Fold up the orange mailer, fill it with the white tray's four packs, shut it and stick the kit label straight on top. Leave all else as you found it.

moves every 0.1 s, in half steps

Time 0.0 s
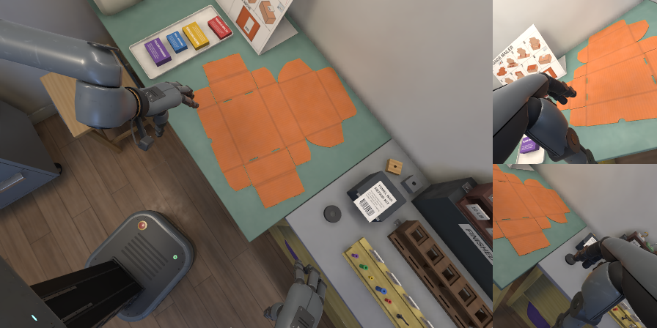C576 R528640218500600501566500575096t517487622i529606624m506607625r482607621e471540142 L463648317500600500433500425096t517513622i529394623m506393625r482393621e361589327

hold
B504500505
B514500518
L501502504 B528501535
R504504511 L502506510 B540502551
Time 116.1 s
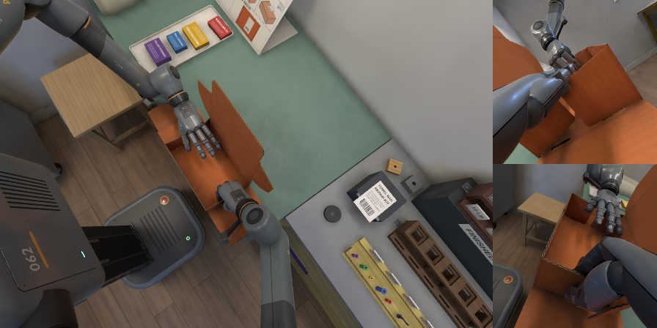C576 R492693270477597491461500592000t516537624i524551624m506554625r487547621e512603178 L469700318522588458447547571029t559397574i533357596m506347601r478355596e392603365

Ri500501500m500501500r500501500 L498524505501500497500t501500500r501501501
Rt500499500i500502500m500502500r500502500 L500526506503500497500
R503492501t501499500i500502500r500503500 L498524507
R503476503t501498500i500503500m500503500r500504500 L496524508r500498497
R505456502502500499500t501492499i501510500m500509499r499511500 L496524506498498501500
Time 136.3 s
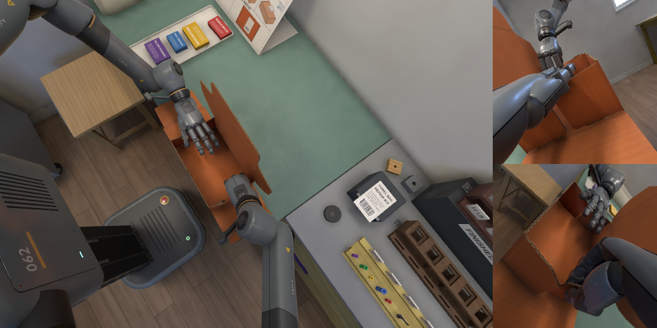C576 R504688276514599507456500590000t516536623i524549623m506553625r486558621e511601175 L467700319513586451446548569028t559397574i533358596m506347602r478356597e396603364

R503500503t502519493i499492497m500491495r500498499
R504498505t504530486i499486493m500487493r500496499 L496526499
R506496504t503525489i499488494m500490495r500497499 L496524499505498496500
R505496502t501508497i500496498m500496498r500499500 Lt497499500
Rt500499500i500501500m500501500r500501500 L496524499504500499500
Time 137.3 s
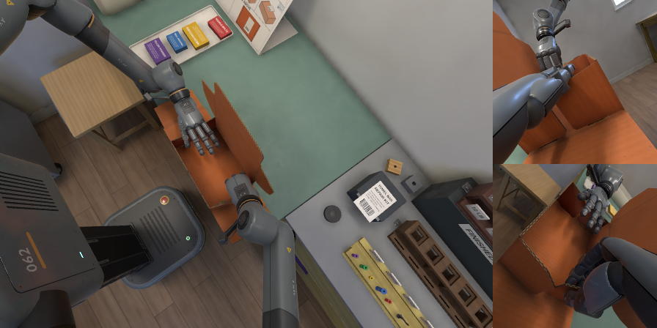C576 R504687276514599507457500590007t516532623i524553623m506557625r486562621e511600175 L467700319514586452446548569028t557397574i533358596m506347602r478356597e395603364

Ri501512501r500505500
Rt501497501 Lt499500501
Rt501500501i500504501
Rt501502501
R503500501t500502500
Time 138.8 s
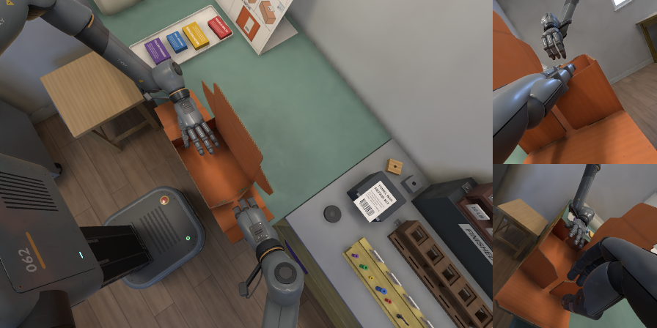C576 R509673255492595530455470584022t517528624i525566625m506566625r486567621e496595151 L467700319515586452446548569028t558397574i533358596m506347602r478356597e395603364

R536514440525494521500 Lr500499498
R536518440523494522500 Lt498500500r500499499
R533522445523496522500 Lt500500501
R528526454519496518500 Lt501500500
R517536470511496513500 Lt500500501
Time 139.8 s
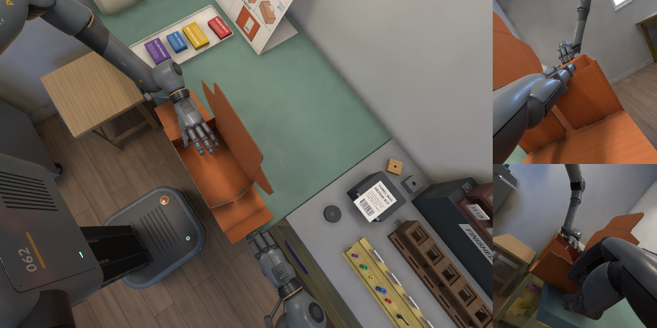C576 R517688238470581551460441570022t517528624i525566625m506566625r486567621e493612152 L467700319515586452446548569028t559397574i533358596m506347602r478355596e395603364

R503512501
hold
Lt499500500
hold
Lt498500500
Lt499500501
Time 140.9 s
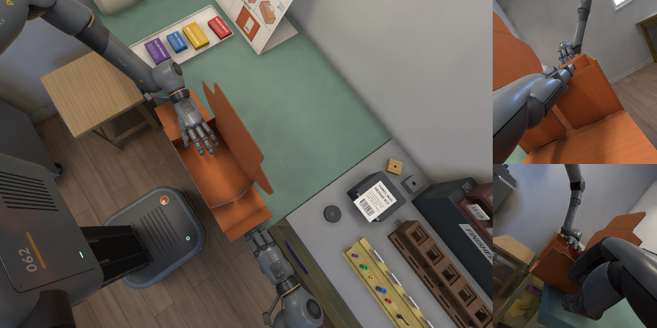C576 R516688240470580552461439569025t517526624i525568625m506567625r486568621e493613152 L467700319514586452446548569028t559397574i533358596m506347602r478358597e395603364

R486482526508500505500t500495500i500505500m500507500r500505500
R487476528511500507500t500495500i500505500m500508500r500505500
R487474530513500508500m500507500
R486476531513500508500 Lr500500501
R484480533511500507500t500495500i500504500m500505500r500504500 Lt497500501
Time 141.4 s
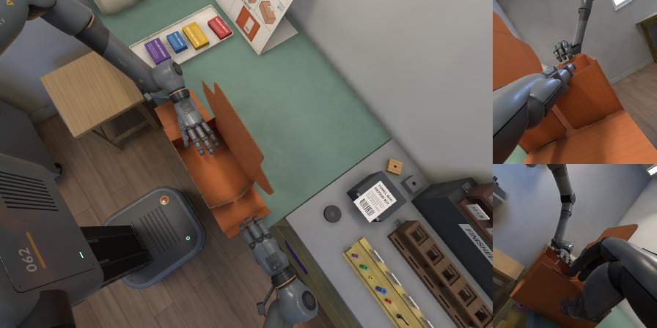C576 R511681248465571561465430562038t517521624i526573625m506577624r485574621e492615153 L467700319514586452446548569028t559397574i533358596m506347602r478357598e395603364

R485484535511500507500t500495500i500505500m500502500r500504500e505508507 Lr500499500
R484486538510500505500e505510507 Lr500500501e504508499
R485490535508500504500m500499500 Lt498500501r500501502
R488492532506500504500t500498500 Lt500500501r500500501
R492496524503500503500t500499500 Lr500499499
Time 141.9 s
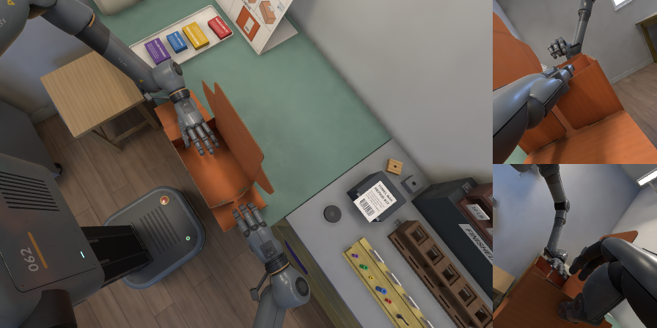C576 R507677256462565566468424556047t517515624i526577625m506578624r485577621e493618155 L467700319514586452446548569028t557397574i533358596m506347602r478357599e396602364

R497498514 Lt499500501
R500500506 Lt498500501r500499498
Rt500502500 Lt499500501
Lt499500501r500499499
Rt499503500
Lt499500501
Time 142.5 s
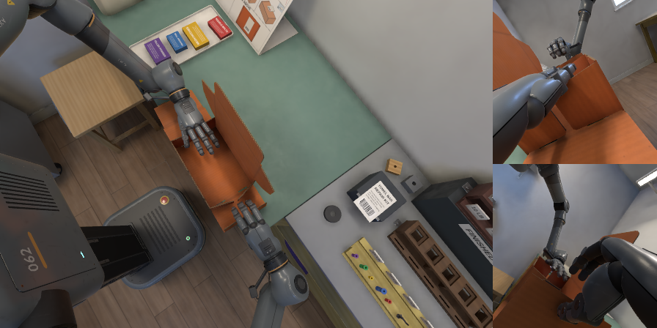C576 R506677257462565566468424556047t517514624i526577625m506578624r485577621e493618155 L467700319514586452446548569028t559397574i533358596m506347602r478355596e396602364

Rt499503500 Lt498500501
R503504503t500503500
Rt500503500 Lt498500500
hold
Lr500501501
Lt498500501
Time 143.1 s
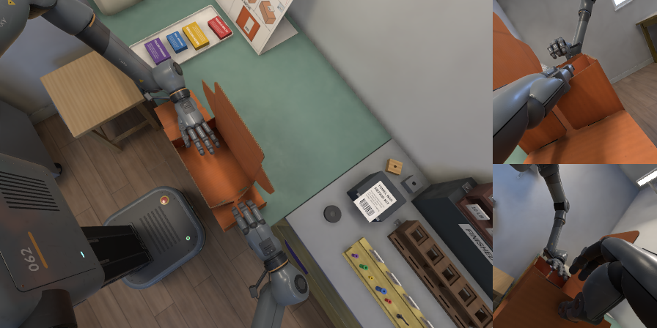C576 R506677257462565566468424556045t517516624i526577625m506578624r485577621e493619155 L467700319514586452446548569028t556397574i533358596m506347602r478356597e396602364

R501498502i500497500m500497500r500497500 Lt500500501
R498492501495502498500t500501500i499492500m500492500r501492500 L494526500
R492484501487502492500i500498500m500498500r500495500 L494530502503500497500t499500501
R485476499477504489500t500507499i500499500m500501500 Lt500500501
R478476499471504485500
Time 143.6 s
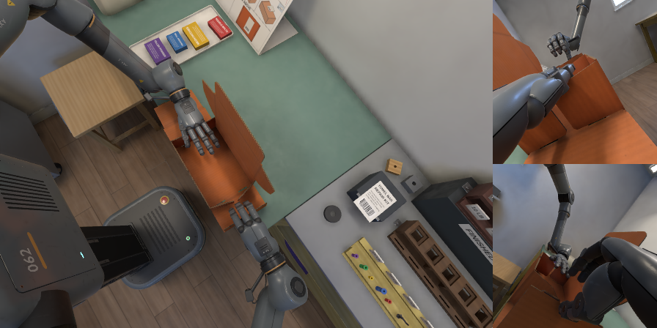C576 R504673256468575558465434566039t517519623i526574625m506575625r485572621e493611152 L467700319515586452447548569028t558397574i533358596m506347602r478356597e396603364

R471492498469504484500t501509499i500497500m500499500r500498500
R468514499470506483500
R470532498476506487500
R472544499482504492500t500504500i500497500m500497500r500497500
R482556502490502495500m500497500r500497500
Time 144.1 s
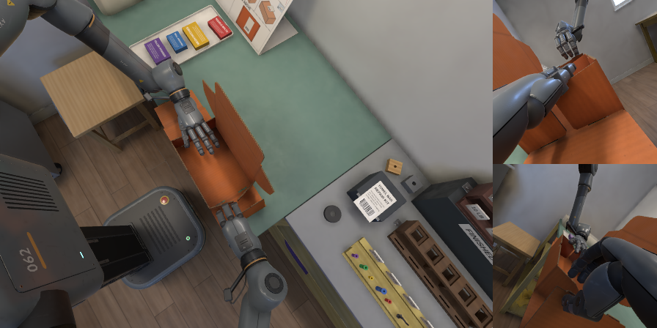C576 R495680255480589540461455580027t517528623i526570625m506572625r485569621e493602148 L467700319515586452447548569028t559397574i533358596m506347602r478356597e396603364

R488556509496500499500t500503500i500497500m500497500r500497500
R494542519t500502500i500497500m500497500r500497500
R497524527t500502500i500497499m500497499r500497500 Lt498500501r500499499
R501514527t500502500r500497499
R501514525t500504499i500498499m500498500 Lt498500501
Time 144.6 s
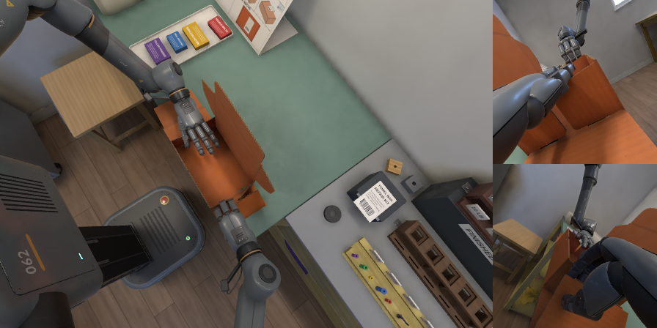C576 R494686258480590539461456581024t517527623i525566624m506568624r486569622e494609151 L467700319515586452447548570028t558397574i533358596m506347602r478355596e396603364

R500508513500502500500t500503499i500501500m500500501r500498499
R498500494504504501500t500499500i500504501m500503501r500502499
R495482470511508500500t500495501i501507501m500504501r500504499 Lt498500501r500501501
R493464445515512501500i500505501m500503500
R490466431522518501500t500492501i500505500m500504500r500505500
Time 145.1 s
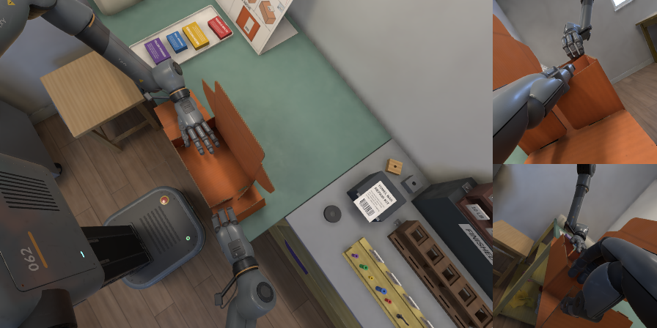C576 R493681250484586548466449579033t516522624i526571625m506572625r485572621e488604145 L467700320515586452446548569028t557397574i533358596m506347602r478356597e396603364

R487482428526520501500t501494500r500503500 Lt498500501
R488504426527522503500t500497500 Lt498500501
R490522425527522503500i500501500 L495530498
R491534427529524502500t500501500 Lt498500501
R491540429529524502500t500499500i500502500m500502500r500502500 L494530500
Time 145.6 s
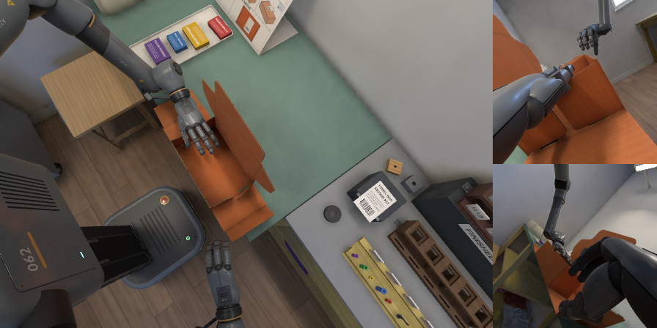C576 R489684230495570571484429569040t517518624i526574625m506574625r485575621e470600133 L467700320515586452447548569028t556396574i533358596m506347602r478356597e396603364

R493554441523522500500
R495570457518522498500i500502500
R497588475516522496500
R500602489513520495500 Lt498499501
R505600507509516497500
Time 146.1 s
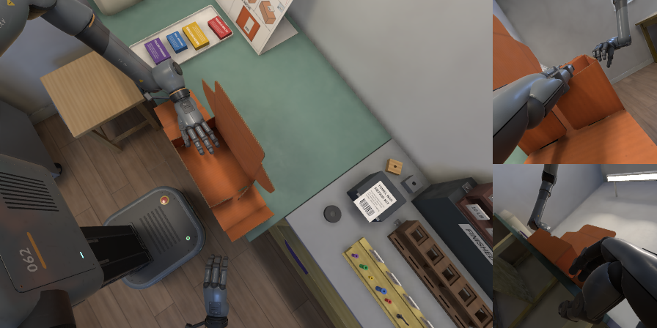C576 R488707221513557581494418558043t517517624i526576625m506576625r485576621e456622135 L467700320515586452447548569028t557396574i533358596m506347602r478356597e396603364

R509588524506512498500 Lt499500501
R518566543 Lt499500501
R524540555497498499500
R527516558497492499500
R526502554496488499500 Lt499500501
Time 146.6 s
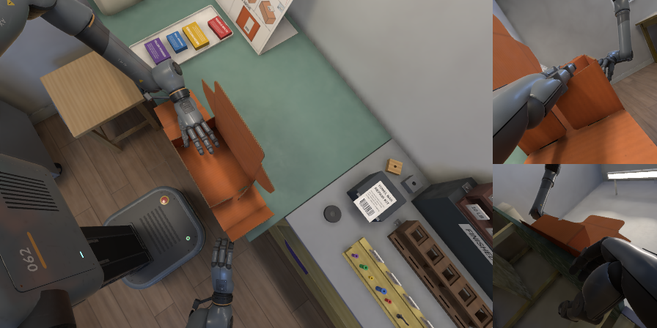C576 R493718234513555583493417556043t517517624i526576625m506576625r485576621e457639147 L467700320515586452447548569028t559397574i533358596m506347602r478356597e396603364

R521496541496490499500
R514496527498494501500
R507500514 Lt499500501
Lt498500501
hold
R503500501 Lt497500501
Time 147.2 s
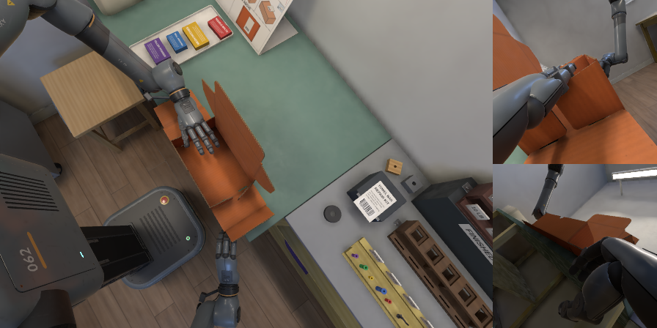C576 R495718239510556582490418556043t517517624i526576625m506576625r485576621e461640150 L467700320515586452447548569028t559397574i533358596m506347602r478356597e396603364

Rt500498500i500502500m500502500r500502500 Lt496499501
R501496504498496501500
R499490504496492499500 Lt497499501
R500480506493488498500
R499472509492484496500t500499500i500502500m500502500r500502500
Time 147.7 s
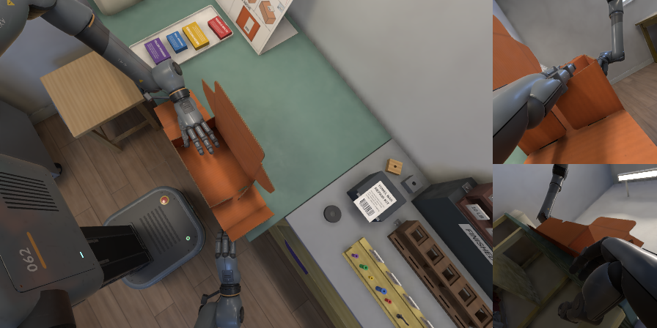C576 R495714239505559581485420559046t517515624i526578625m506578625r485578621e463638148 L467700320515586452447548569028t558397574i533358596m506347602r478356597e396603364

R502468510490480497500
R502466512490478497500i500501500 Lt497500501r500499499
R503464514492476496500m500504500
R503464514493476498500t500498500i500501500m500506500r500501500
R505466515491476499500m500507500
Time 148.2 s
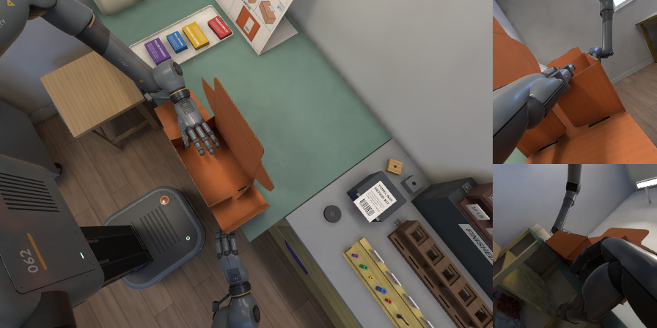C576 R495705240490564576471425560048t517514624i527580625m506576624r484580621e473629145 L468699319515586452447548569028t558397574i533358596m506347602r478355596e396603364

R505466519491476499500m500509501r500501500 Lt496499501r501501501
R504466522492480501500t500498500i500501500m500510501r500501500 Lt498500501
R500466523493484505500i500502500m500510501r500502500
R497470527496488506500m500510500 Lt496499501
R497474527496492506500t500499500m500507500 Lt496499501
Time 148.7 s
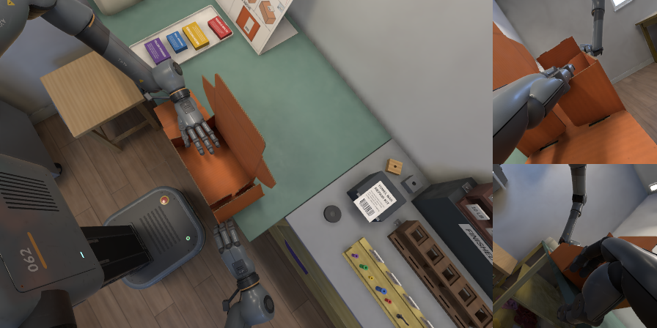C576 R494696245477568570463427558055t516512624i527582625m506585625r484582621e481623147 L467700319515586452447548570028t557397574i533358596m506347602r478356597e396603364

R498482518498494505500 Lt496499501
R498488513499496504500m500502500 Lt496499501
hold
Rm500501500
Rm500500501 Lt498500501
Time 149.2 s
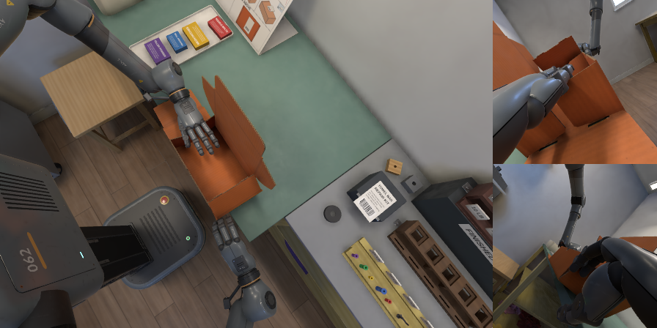C576 R493694247474567569463427558056t516511624i527582625m506586625r484582621e482622147 L467700319516586452447548570027t555396574i533358596m506347602r478356597e395603364

Rm500499500 Lt499500501
R502500506t500498500i500502500m500502500r500502500
R502496510 Lt500500501
R500492517499498503500t500497500i500503500m500505500r500503500
R501484527498496505500 Lt499500501
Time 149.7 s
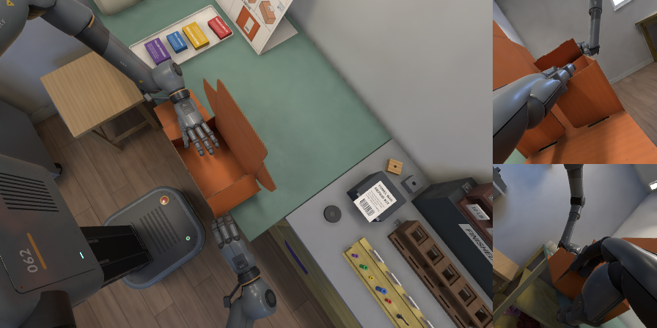C576 R493692248473567569464427557059t516509624i527584625m506585625r484585621e483622148 L467700319515586452447548570028t558397574i533358596m506347602r478356597e396603364

R503476537496494508500 Lt497499501
R507472542496494508500
R511470543498496507500 Lt498500501
R514472544498498507500 Lt500501501
R514474546500496506500m500499500 Lt499500501
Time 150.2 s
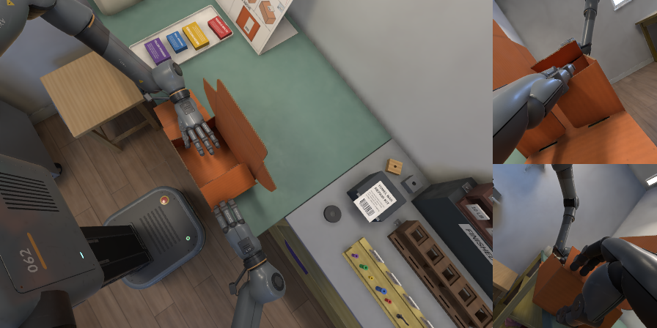C576 R495684259465566566466425557062t516508624i527585625m506588625r484585621e488622152 L468700319515587452447548570028t557397574i533358596m506347602r478356597e396603364

R514478546500496506500m500498500
R515482548500496506500i500501500
R514486550502498506500m500498500 Lt499500501
R514490550t501499500i500499500m500499500 Lt500501501
R511494547498500501500t501504500i500497500m500499500
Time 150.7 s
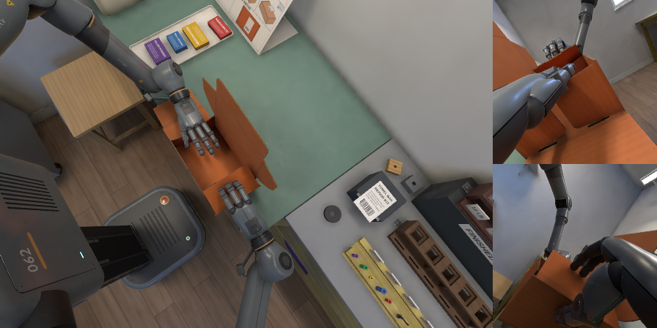C576 R498679271461564566468423555062t517507624i527585625m506586625r484585621e493626160 L468700319515587452447548570028t558397574i533358596m506347602r478356597e396603364

R509496543494500496500t500507500i500495500m500499500r501495500
R508500535487500492500 Lt500500501
R503502526479500489500t499500500i500502500r500501500 Lt499500500
R500504519475500484500r500503500 L492530501
R502504512483500489500 Lt500500501
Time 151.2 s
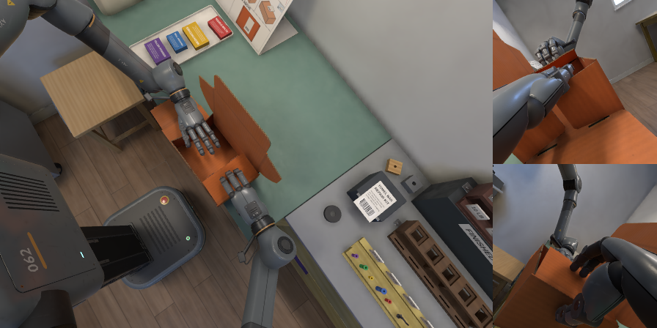C576 R499679278467577555461436566060t517509624i527584625m506585625r484584621e498622164 L468700319515586452446548570027t555396574i533358596m506347602r478356597e396603364

R502502506t499499499 Lt501501501
hold
L503502503500500500500
Rt499501500 Lt499500501
hold
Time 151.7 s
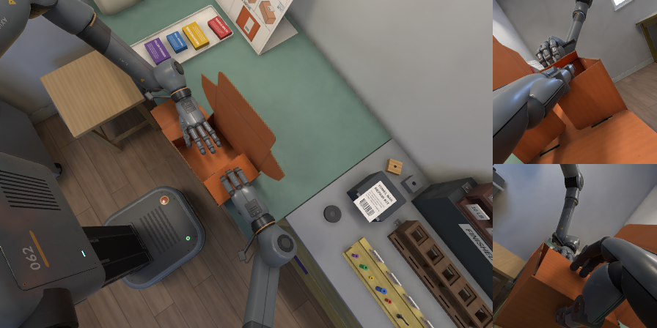C576 R499680278467578554461437567061t517507623i527585625m506585625r484585621e499621164 L468699320515586452446548570028t557397575i533358596m506347602r478356597e396602364

L496506499
Rt499502500 L496506499t499500500
Lt501500500r501500500
Lr501500500
Lr501500500
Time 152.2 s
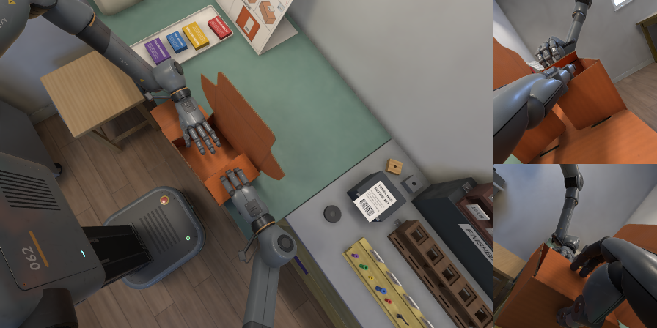C576 R499679278468578554461437567061t516508623i527585625m506585625r484585621e499621164 L468699320515586452447548569028t558397574i533358596m506347602r478356597e396602364

Rt501503501
R500502506487500492500 L494518500t500500499
R501504515470500481500 L491534499503500501500
R502504516470500481500 L490536502t500500499
R504504511481500490500 L487536500t501501500
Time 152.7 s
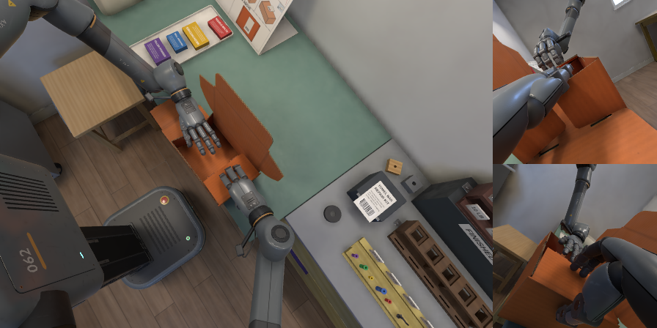C576 R499680280477589540455454576059t517509624i527585625m506585625r484585621e504614167 L468700320516587452447548570026t554395573i533358596m506347602r478356597e396603364

R503504508492500495500 Lt501500501r501500500
hold
Rt500501499
Rt500500499 Lt505502501r501500501
Lr501500501
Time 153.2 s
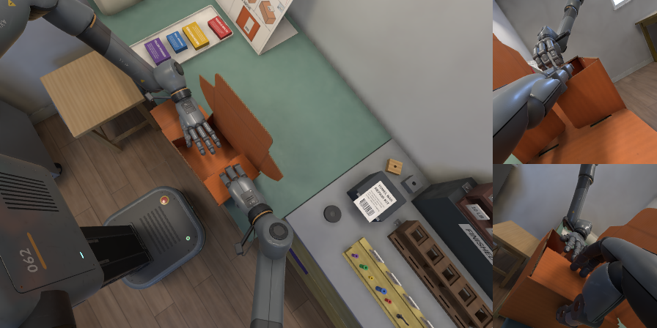C576 R499680280478590538454456577059t517510623i527585625m506585625r484585621e505613168 L468700320515587452447548570027t556395573i533358596m506347602r478355596e396603364

Li500501501r501500501
Rt500499500 Lt503503501r501500500
R502504506498500501500 L487536500i500499500r501500500
Lt505503502r501500500
Lr501499499
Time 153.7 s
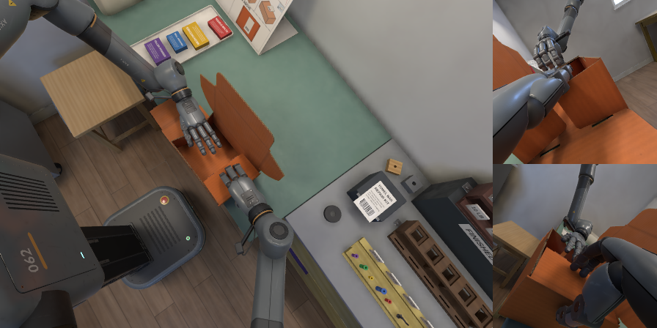C576 R499681280478590538454456577060t517509623i527585625m506585625r484585621e505613168 L469699320515587452446547570027t555396574i533357596m506347602r478356598e397603364

Lt508504502r501500500
Lr501499499
Rt500498500i500502500m500502500r500502500 Lt506504501r501499499
R507502508501498502500 Lt506503501r500498498
R515502512501496502500 Lt506503501r501499499
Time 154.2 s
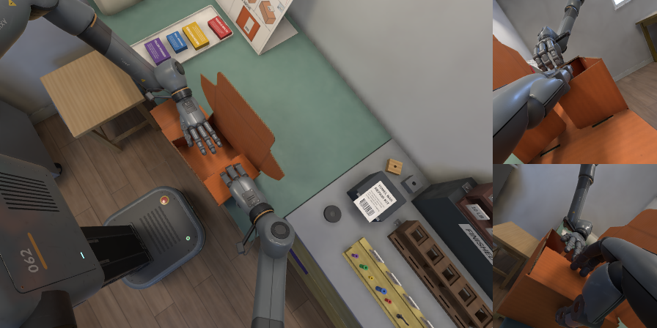C576 R500681280477590538454456577063t517507623i527586625m506587624r484586621e505614168 L469699320514587452446547570028t554396574i533357596m506347602r478354596e397603364

R524500515501492502500m500501500 Lt507503501r501500500
R530500517503490501500t500503500i500497500m500497500r500497500 Lr501500500
R528502520500492500500t500507500m500498500 Lr501501500
R521506518492494496500t500516500i499492500m500496500r500495500 Lr501500499
R512512515484494491500t501523497i499489499m500494499 Lr501500500
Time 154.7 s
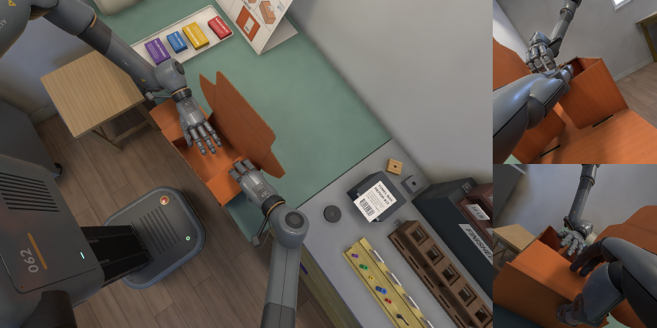C576 R506681284475591534447458574055t517513624i527583625m506586624r484582621e508615175 L469699320514587452446547570028t555396574i533357596m506347602r478355595e397603364

R503520514479498484500t500517498i499492499m500495499 Lr501501501
R496526512474500482500t500512499m500493500r500496500 L487536498t505502501r501501501
R495536508472500480500t501516498i499489500m500492500 L487534498502500499500r501502502
R498528507477500483500t502513498i499490500m500493500 L487530500501498502500t503502500r501502502
R499534503480500486500t501506499i500494500m500495500r500498500 L489526500499498503500t504502500r501502502
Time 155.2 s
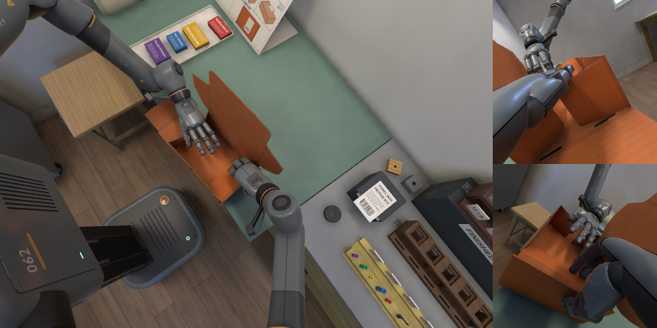C576 R506686285490598515442482580035t517527622i526577625m506580624r485578621e513607183 L468700319514587453445547570027t554396574i533357596m506347602r478356597e396603364

R501536502481500488500t501508499i499491499m500492499r500498500 L489524500497500503500t504502500r501502502
R501532502484500491500t500506499i499490498m500493499 Lr501502502
R502526499488500491500t500502500i500494499 Lt506502500r501501502
R502526499488500491500t499499501m500497501r500499500 Lt505502500r501501501
R502524499491500493500t499496502i500501502 Lt504502500r501501501
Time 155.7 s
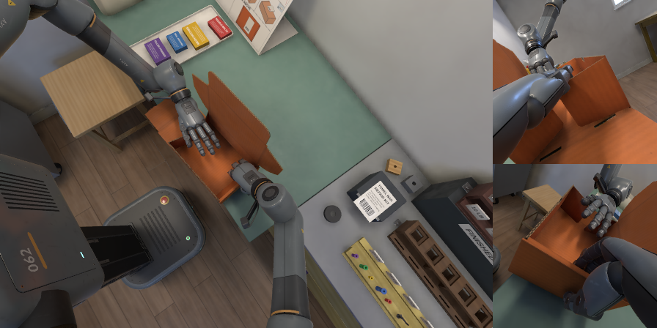C576 R506692285498600502441497581024t517530622i526569623m506572624r485576621e515604190 L468700319513587452446547570028t553396574i533357596m506347602r478358599e396602364

R504518499494500496500t500496501i500501501 Lr501500501
Rt500492501i500502501r500497500 Lt504501500r501500501
R503512497497500499500t500489501i501507501m500504501r500499500 Lr501500501
Rt500491501i501507501 Lr501499499
Ri501506501m500504501r500501500 Lt502501500r501498498
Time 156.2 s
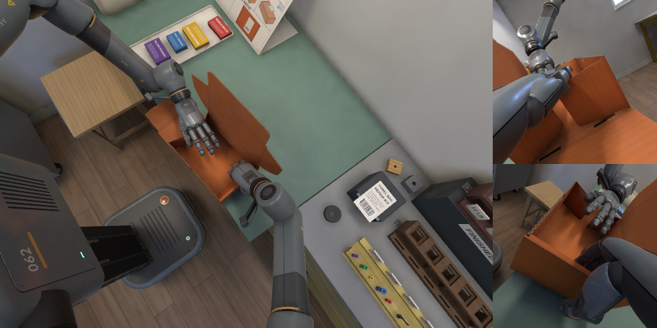C576 R506694284500600501441500581041t517519624i526576625m506576625r485576621e516604191 L468700319513587452446547570027t553395574i533357596m506347602r478356598e396603364

Ri500501500 Lr501498498
R501502502500500500500i500499500 L501502502500500500500t501500501r501499499
Rr500500501 Lt503501501r501500500
Lt502501500r501500500
Rm500499500 Lt502500500r501500500
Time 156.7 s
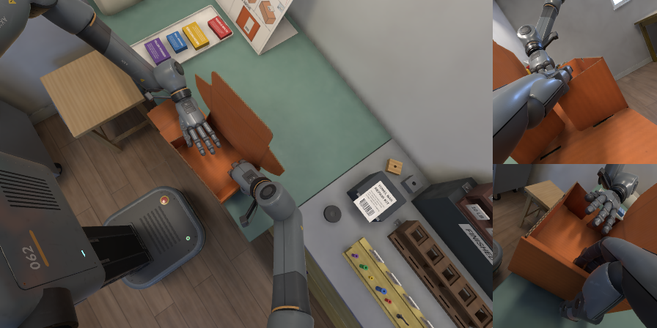C576 R506694284500600501441499581042t517518624i526576625m506577625r485576621e516604191 L468699320514587453446547570027t553396574i533357596m506347602r478355596e396602364

Lt504501500r501501501
R502502499500500500500t500503500i500496500m500497500 Lr501501501
R502504499508498493500t500505500i499494500m500499500 L498506501497500503500t503501500r501501501
R503506497517498483500t500505500i499494500 L497506499t503501500r501500500
R504508494522496479500t500505500i500499500 L495508498496500506500r501500500
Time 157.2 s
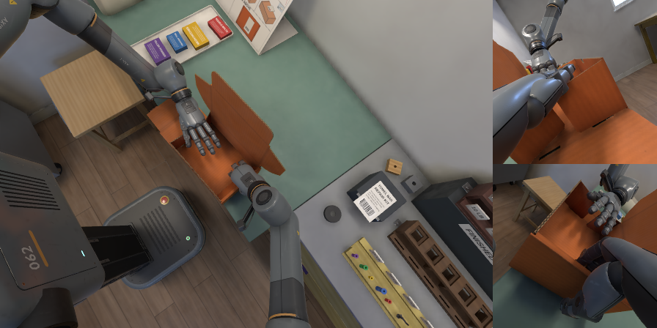C576 R506694284508599509440497580035t517522624i526572625m506576625r485576621e515604188 L468699319513586451446547570028t558397574i533357596m506347602r478356597e396602364

R504508494524496479500t500505500 Lt502501499r501500500
R505510496524496479500t500504500 L496508499498498505500r501500500
R503512497523496481500t500504500 Lr501500500
R503510497515498488500t500504500 L498508501497500503500t501500500r501500500
R505506496t500504500 Lr501500501
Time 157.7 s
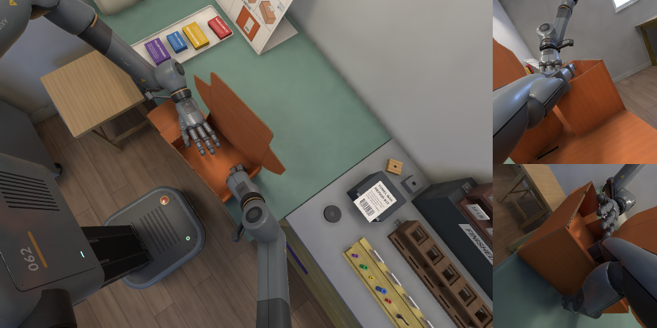C576 R508695284523593528437492577030t517529624i526574625m506576625r485576621e511609178 L468699319511586450445547569029t559397573i533357596m506347602r478356597e397602364

R507506495499500498500t500504500 Lt499499500r501500501
R507506495t500504500 L498510501t499500500r501501501
Rt500504500 Lr501500500
Rt500504500 Lr501500500
Rt500504500 Lr501500500
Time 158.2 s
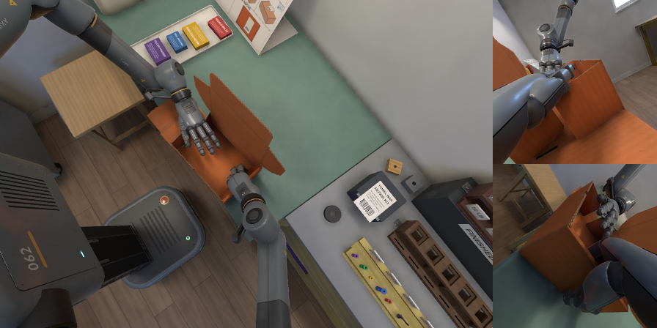C576 R508695283523593528437493577026t517534624i526576625m506577625r485576621e511609177 L467699319511586450445547569028t557397574i533357596m506347602r478355597e397603364

Rt500504500 Lt502501501r501499499
Rt500505498i500494499m500497499r500499499 Lt503501501r501499499
Rt502519492i499485497m500492498r500496499 Lr501501500
Rt504531484i498477494m500488496r500495499 Lt499499500r501502501
Rt505535481i498475493m500487496r500495499 Lr501501501
Ri498475493r500495499 Lt497499500r501501501
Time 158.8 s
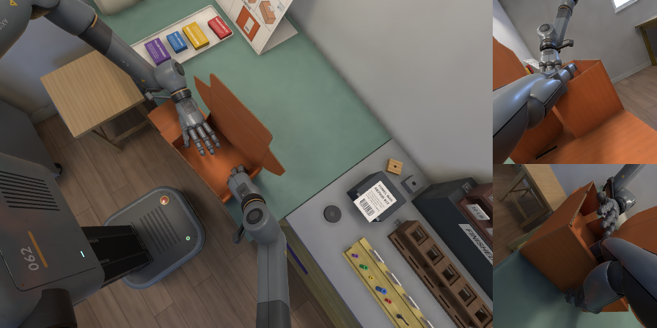C576 R508695283523593528437493577018t516538622i526573624m506573624r485573620e510609177 L467700319511586450445547569029t560397574i533357596m506347602r478356597e397603364

Rm500490497r500495499 Lr501500500
Rr500496500 Lr501500501
Rt505524487m500494499r500497500 Lr501501501
Lr501500501
R499500504i499484495m500493498r500496499 Lr501500500
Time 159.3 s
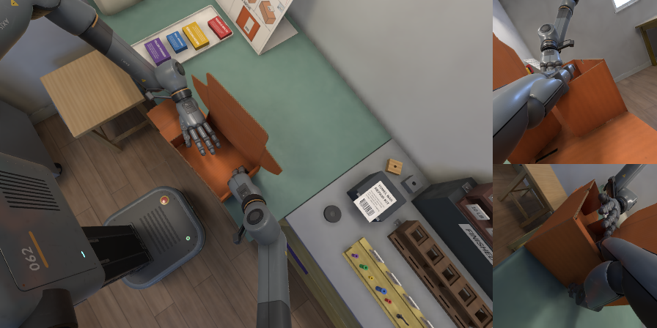C576 R509696283523593527437493577004t517546620i525565623m506568623r485569620e510609177 L468700319511586450445547569028t557397574i533357596m506347602r478356598e397603364

R499500504t505525486 Lr501500499
Lr501500500
Lr501499498
Lr501498497
R500500500 Lt501500500r501498497
Lr501498496
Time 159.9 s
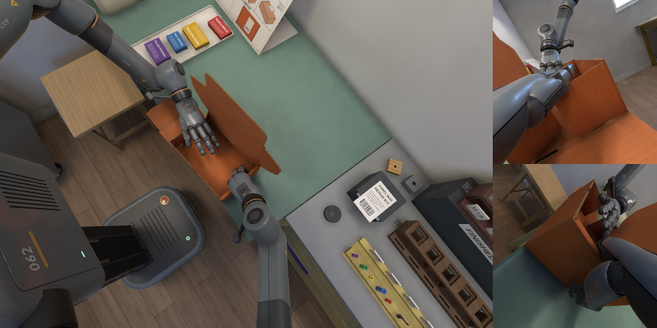C576 R508696283523593527437493577004t516546620i525565623m506567623r485569620e511609177 L468700319511586450445547569028t557397574i533357596m506347602r478358600e397603364

R502502499 L498506501r501498496
L498504501500498500500t501500499r501497495
Rt506525487i499483494m500492498r500495499 L497500503500494500500r501497495
L494492506502486499500r500497494
L490482512503478497500t500500501r500496493
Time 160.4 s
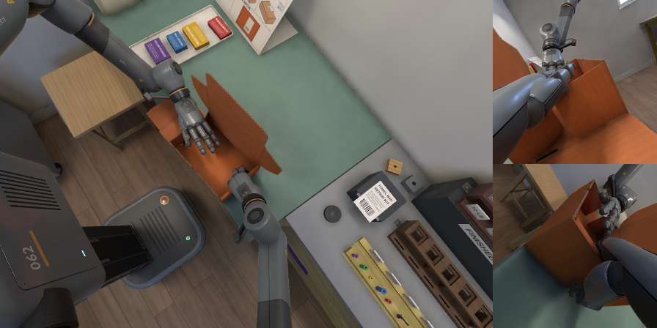C576 R509696283523593527437493577004t517546621i525565623m506567623r485569620e510609177 L467699320514587452442547566028t559397573i533357596m506347602r478356598e394602365

R499502496 L483472517504478494500r500496494
R494502494500502500500 L474466522507480491500r500500501
R488502490500506500500 L460466530507486491500
R483502483500508500500t505525486i499482494r500495498 L443474536506494494500
R479502478500508500500 L427486539
